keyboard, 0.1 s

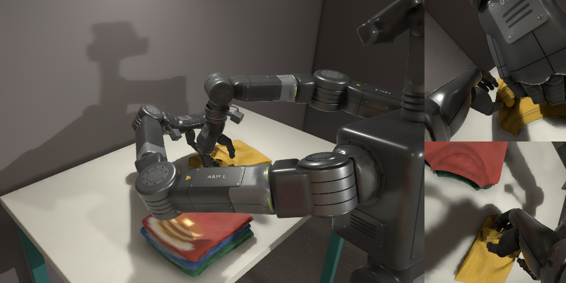R 50 565 918, 49 82 29, -75 56 -35, 36, tips 15 21 124, 21 72 125, 4 72 126, -13 72 122, -28 75 110. L -4 569 1022, 41 88 25, -70 48 -52, 35, tips 15 -22 124, 21 -72 125, 4 -72 125, -12 -72 122, -28 -74 110. Base. Camera 629, 1 48 88, 100 -3 0

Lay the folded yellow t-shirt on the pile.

R> d1 r4 j1 L> r4 k1 j1
